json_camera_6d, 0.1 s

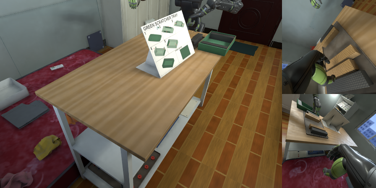R -65 -819 1743, 6 86 50, 27 47 -84, 36, tips 15 21 124, 21 72 125, 4 72 125, -12 73 122, -27 74 109. L 393 -501 1434, -14 92 37, 91 27 -32, 27, tips 15 -18 124, 15 -76 125, 6 -44 74, -10 -40 66, -21 -40 60. Base. Camera 1384, 0 -78 -63
{"right": {"position": [-0.065, -0.819, 1.743], "rotation": [0.962, -0.185, 0.201, 0.266, 0.469, -0.842], "gripper": 0.036, "thumb": [0.015, 0.021, 0.124], "index": [0.021, 0.072, 0.125], "middle": [0.004, 0.072, 0.125], "ring": [-0.012, 0.073, 0.122], "little": [-0.027, 0.074, 0.109]}, "left": {"position": [0.393, -0.501, 1.434], "rotation": [0.395, -0.291, 0.871, 0.908, 0.268, -0.321], "gripper": 0.027, "thumb": [0.015, -0.018, 0.124], "index": [0.015, -0.076, 0.125], "middle": [0.006, -0.044, 0.074], "ring": [-0.010, -0.040, 0.066], "little": [-0.021, -0.040, 0.060]}, "base": [0.000, 0.000, 0.000]}

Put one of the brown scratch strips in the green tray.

{"right": {"position": [-0.065, -0.819, 1.743], "rotation": [0.962, -0.185, 0.200, 0.266, 0.469, -0.842], "gripper": 0.036, "thumb": [0.015, 0.020, 0.124], "index": [0.021, 0.073, 0.125], "middle": [0.004, 0.072, 0.125], "ring": [-0.012, 0.073, 0.122], "little": [-0.027, 0.074, 0.109]}, "left": {"position": [0.373, -0.511, 1.455], "rotation": [0.504, -0.255, 0.825, 0.846, 0.340, -0.411], "gripper": 0.027, "thumb": [0.015, -0.018, 0.124], "index": [0.015, -0.076, 0.125], "middle": [0.007, -0.044, 0.074], "ring": [-0.010, -0.040, 0.066], "little": [-0.021, -0.040, 0.059]}, "base": [0.000, 0.000, 0.000]}
